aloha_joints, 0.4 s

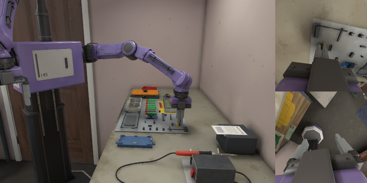R joints 169 -16 -13 121 40 -63 -8, 415 -280 229, 0 0 -100, 0 -100 0, 94. L joints 101 22 20 41 -7 -74 -34, 650 381 34, 0 0 -100, -77 -64 0, 5. Torso joints 749. Base. Camera 1125 -410 439, -67 69 -27, 72 70 -1
[1.770, 0.382, 0.356, 0.724, -0.117, -1.298, -0.587, 0.05, 2.953, -0.285, -0.233, 2.120, 0.694, -1.096, -0.134, 1.00, 0.749, 0.000, 0.000, 0.000]

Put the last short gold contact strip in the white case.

[1.785, 0.385, 0.353, 0.737, -0.118, -1.302, -0.583, 0.02, 2.953, -0.285, -0.233, 2.120, 0.694, -1.096, -0.134, 1.00, 0.749, 0.000, 0.000, 0.000]
